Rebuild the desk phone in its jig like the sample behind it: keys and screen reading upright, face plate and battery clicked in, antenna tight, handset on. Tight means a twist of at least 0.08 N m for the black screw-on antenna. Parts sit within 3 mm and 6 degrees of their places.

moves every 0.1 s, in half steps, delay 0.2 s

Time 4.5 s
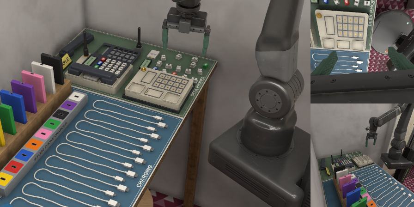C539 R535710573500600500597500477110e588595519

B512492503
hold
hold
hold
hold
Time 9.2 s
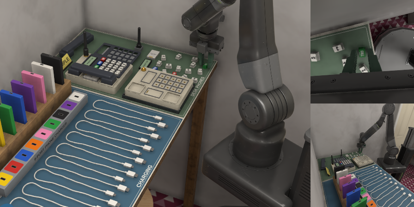C539 R560755618507599512586500448023e571623557

R500498497500500500487
hold
hold
hold
hold
hold
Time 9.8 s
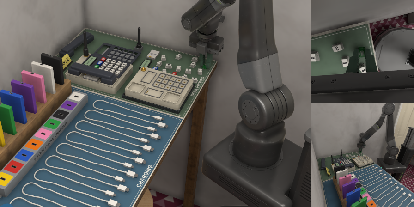C539 R560755618507599512586500448012e571623557

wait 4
R499480496500494500500
R494460492500486500500
R487446487500474500500
R481446482500460500500
R474464477500446500500
R469486471500432500500
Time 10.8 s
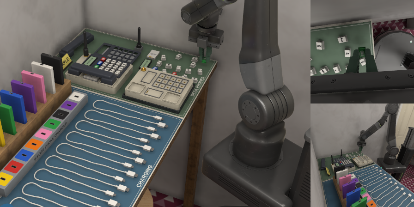C539 R558746616506599513592500462012e574621551

R463498466500418500500
R456500461500406500500
R452500459500400500500
R452498459500398500500
R452500459499396498500
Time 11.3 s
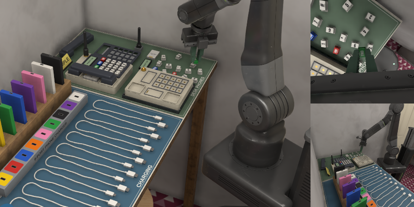C539 R548743607496599514594500534012e578618542

R451500457499396498500
R451500457498396501500
R454498458498396501500
R452500459500396500500
R451500457500396500500
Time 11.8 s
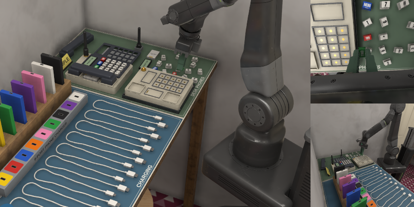C539 R535743596487599504525500597012e577618539

R452500459500398500500
R456500461500402500500
R461498464498412501500
R467500468498424501500
R473500476500438500500
